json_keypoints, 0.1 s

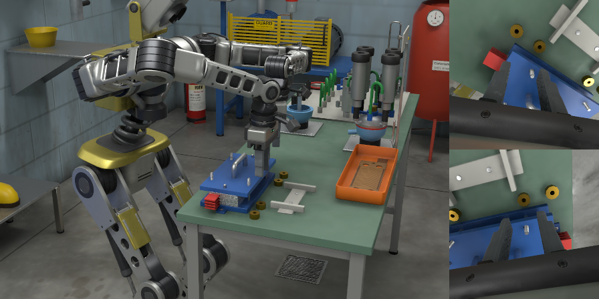R 447 -31 97, -1 -1 -100, 28 -96 1, 35. L 377 139 110, 0 0 -100, 61 -80 0, 38. Base. Camera 1244 -1231 708, -57 74 -36, 80 61 0
{"right": {"points": [447.9, -30.3, 217.2, 439.5, -4.7, 97.0, 454.9, -57.8, 97.4]}, "left": {"points": [377.1, 139.2, 230.3, 394.4, 115.7, 110.4, 359.5, 161.5, 110.2]}, "base": [0.0, 0.0, 0.000]}

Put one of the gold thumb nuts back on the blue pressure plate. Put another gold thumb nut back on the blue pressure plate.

{"right": {"points": [447.6, -30.7, 216.0, 439.3, -4.9, 95.9, 454.8, -57.9, 96.1]}, "left": {"points": [386.3, 167.4, 225.1, 396.0, 140.7, 105.0, 376.5, 194.8, 105.2]}}
